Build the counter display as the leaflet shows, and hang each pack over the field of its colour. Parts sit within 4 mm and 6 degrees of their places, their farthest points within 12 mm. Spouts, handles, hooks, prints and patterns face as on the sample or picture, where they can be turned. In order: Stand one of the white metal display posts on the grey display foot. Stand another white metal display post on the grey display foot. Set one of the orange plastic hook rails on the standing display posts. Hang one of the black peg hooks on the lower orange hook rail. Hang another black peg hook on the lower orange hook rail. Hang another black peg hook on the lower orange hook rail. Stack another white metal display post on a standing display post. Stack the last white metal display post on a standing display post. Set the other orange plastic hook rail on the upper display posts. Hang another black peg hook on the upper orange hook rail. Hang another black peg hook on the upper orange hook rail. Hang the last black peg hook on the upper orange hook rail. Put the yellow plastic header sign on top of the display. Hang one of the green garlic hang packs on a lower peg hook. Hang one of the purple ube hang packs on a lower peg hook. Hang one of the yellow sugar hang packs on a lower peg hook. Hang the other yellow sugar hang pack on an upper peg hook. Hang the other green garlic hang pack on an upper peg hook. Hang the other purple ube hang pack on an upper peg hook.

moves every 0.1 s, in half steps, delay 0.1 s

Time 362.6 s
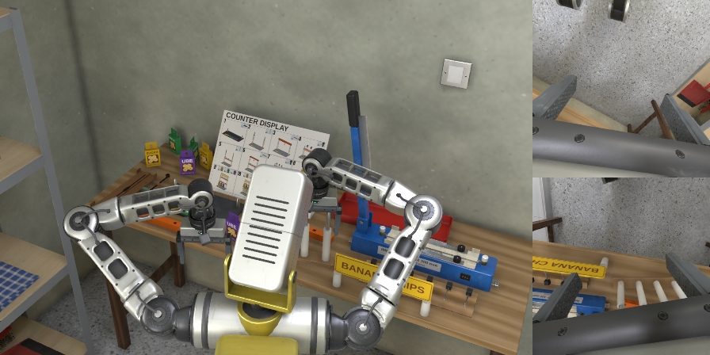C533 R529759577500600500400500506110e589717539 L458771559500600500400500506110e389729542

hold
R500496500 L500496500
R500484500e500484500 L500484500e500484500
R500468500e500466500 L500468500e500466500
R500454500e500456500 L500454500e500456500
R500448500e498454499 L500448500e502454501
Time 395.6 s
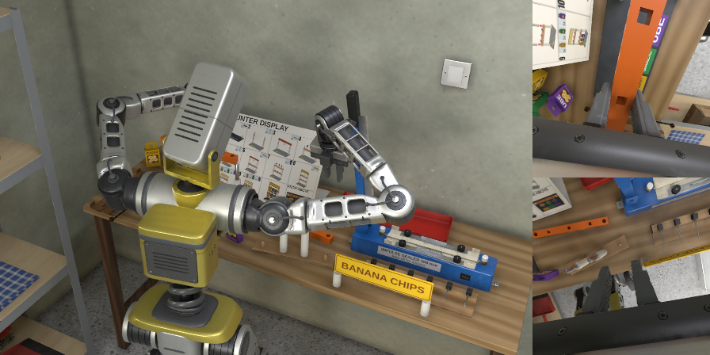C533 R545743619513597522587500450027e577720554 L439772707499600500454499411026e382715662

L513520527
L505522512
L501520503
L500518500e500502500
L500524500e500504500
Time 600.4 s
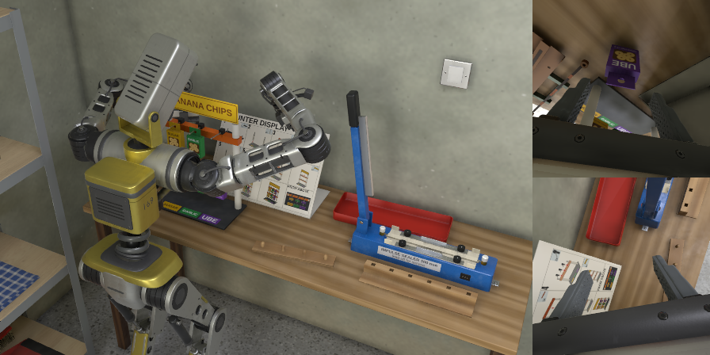C533 R528741673550587502505500400079e528707606 L419795759504595470599500512078e362730730

L499502502
hold
hold
L501518494
L502540487
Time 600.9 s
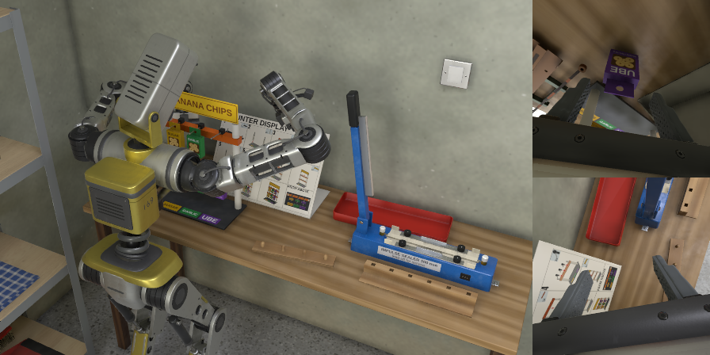C533 R528741673550587502505500400079e528707606 L419797760504595469599500513078e363731730

L502558483
L503564481500500500497
L502554483
L502542487500500500497
L501534489
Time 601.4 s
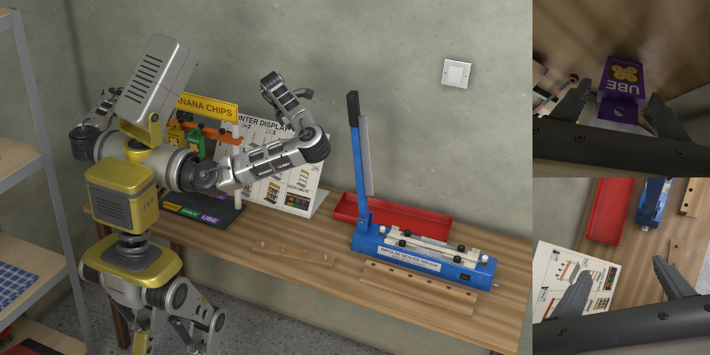C533 R528741673550587502505500400079e528707606 L419812755504595469599500513072e363739730

L502526492500500500497
L500514496
L500504500500500500497
L500500500
L500500500500500500497
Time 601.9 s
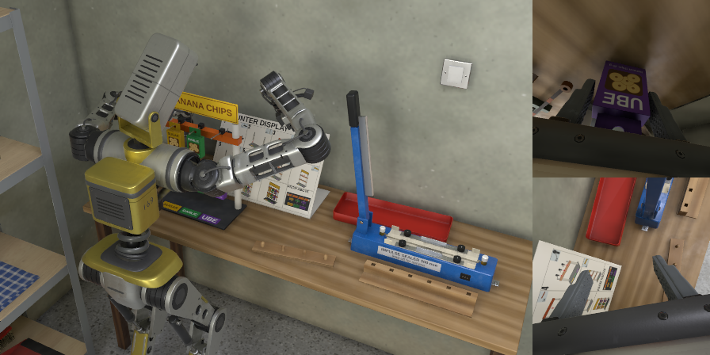C533 R528741673550587502505500400079e528707606 L419817754504595469599500513066e363740730

hold
L500500500500500500497
hold
L500500500500500500497
hold
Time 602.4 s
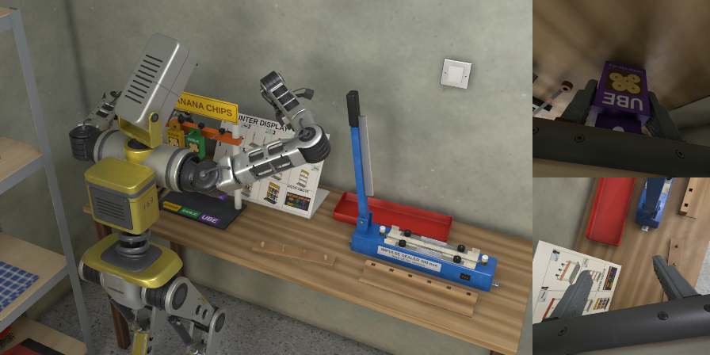C533 R528741673550587502505500400079e528707606 L419817754504595469599500513057e363741730

L500500500500500500497
hold
L500500500500500500497
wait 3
L500476500
L501448498
L506420492504500497500
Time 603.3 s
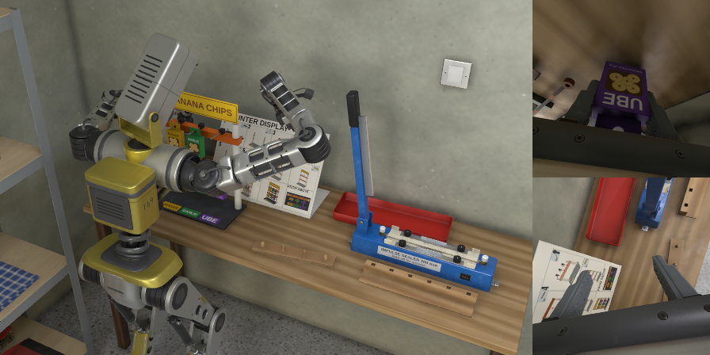C533 R528741673550587502505500400079e528707606 L419812754504595469599500513055e362738730

L512400484508502493500
L517386479509504491500e468428493
L519380476510504489500e473430491
L521380475512504490500
L521380477512504490500
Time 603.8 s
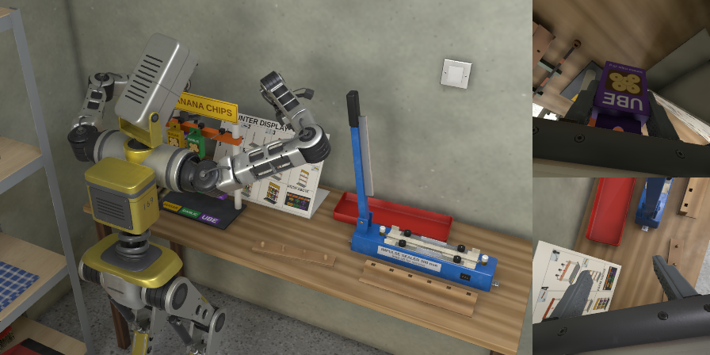C533 R528741673550587502505500400079e528707606 L424781748511597478599491510055e353720728

L521380477510504489500
L520380474510504489500
L520380474512504490500
L521380475512504490500
L521380475510504489500
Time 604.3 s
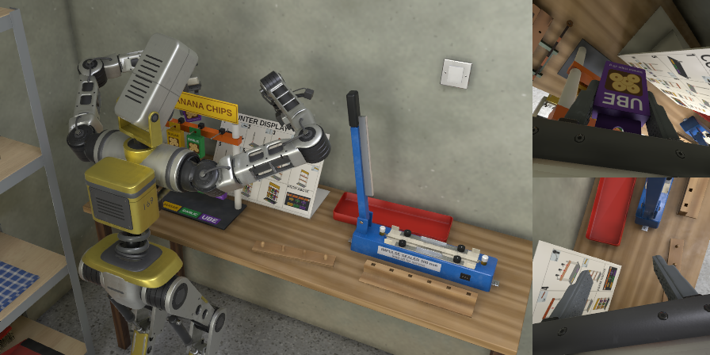C533 R528741673550587502505500400079e528707606 L429750741520597488598481505055e351708724

L521380477510504489500e513446473
L521380475512504490500
L521380475512504490500
L521380475512504490500
L521382475512504490500
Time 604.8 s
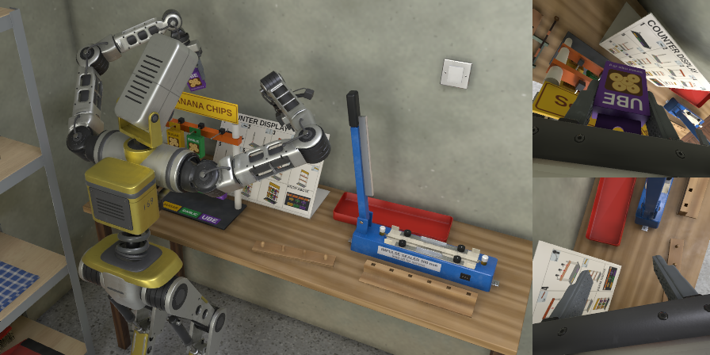C533 R528741673550587502505500400079e528707606 L435716735529596497596471499055e355694717

L519386476510504489500
L518392478510504489500
L515416483508502493500
L511444487506502496500
L505472494504502497500
